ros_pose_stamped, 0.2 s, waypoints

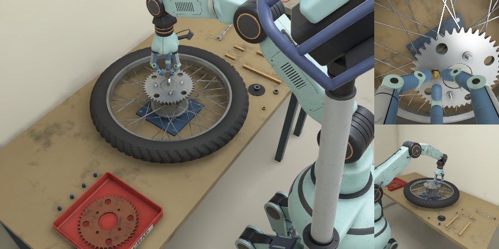R 585 24 157, -7 6 -100, -56 82 9, 19, tips 0 -18 146, 15 8 147, -15 9 147. Base. Camera -168 777 1083, 44 -49 -75, -76 -66 -1
pose: {position: {x: 0.5854, y: 0.0238, z: 0.1572}, orientation: {x: 0.296, y: -0.954, z: -0.038, w: 0.026}}
gripper: {position: 0.0190}
thumb: {thumb_x: 0.0000, thumb_y: -0.0176, thumb_z: 0.1463}
index: {index_x: 0.0150, index_y: 0.0084, index_z: 0.1469}
middle: {middle_x: -0.0153, middle_y: 0.0090, middle_z: 0.1468}
base: {forward: 0.0000, left: 0.0000, turn_left: 0.000}

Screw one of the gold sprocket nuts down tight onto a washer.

pose: {position: {x: 0.5855, y: 0.0238, z: 0.1572}, orientation: {x: 0.522, y: -0.852, z: -0.041, w: 0.016}}
gripper: {position: 0.0183}
thumb: {thumb_x: 0.0000, thumb_y: -0.0168, thumb_z: 0.1463}
index: {index_x: 0.0149, index_y: 0.0083, index_z: 0.1470}
middle: {middle_x: -0.0152, middle_y: 0.0090, middle_z: 0.1469}
base: {forward: 0.0001, left: 0.0001, turn_left: 0.000}
